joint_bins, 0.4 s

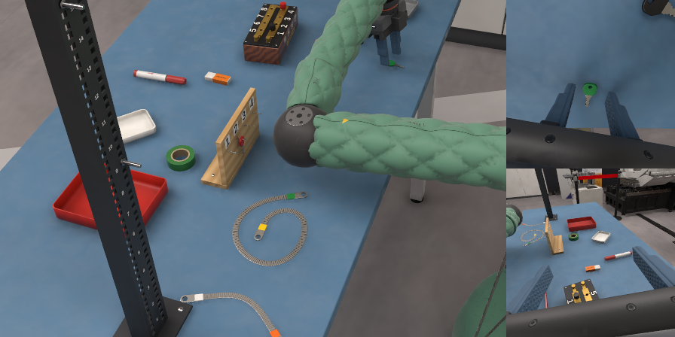R joints 41 60 -14 102 -59 63 -52, 783 -416 255, 41 88 -24, 91 -37 18, 110. L joints 83 -4 -84 102 94 -99 -100, 486 -309 26, -15 8 -99, -44 -90 0, 42. Torso joints 464. Camera 410 1247 1152, 20 -70 -69, -98 -20 -8

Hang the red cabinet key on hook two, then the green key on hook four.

128 128 128 128 128 128 128 255 128 128 128 128 128 128 130 74 128
